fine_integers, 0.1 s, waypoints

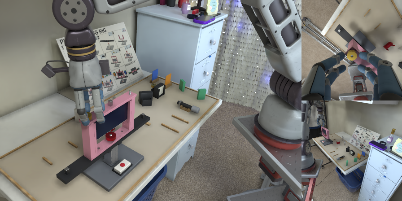R 905 1 1071, -10 2 -99, -13 -99 -1, 34, tips 18 -24 147, 18 26 146, -18 23 146, -18 -23 146. Base. Camera 940 519 1429, -28 -80 -52, -96 28 7
90540,109,107080,-31193,1967,1649,3423,1845,-2392,14695,1842,2630,14639,-1842,2294,14629,-1842,-2332,14642,0,0,0

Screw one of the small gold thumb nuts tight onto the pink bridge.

90608,-460,107062,-31338,-2829,1647,3188,1845,-2402,14694,1842,2372,14640,-1842,2248,14551,-1842,-2359,14635,-7,12,-2
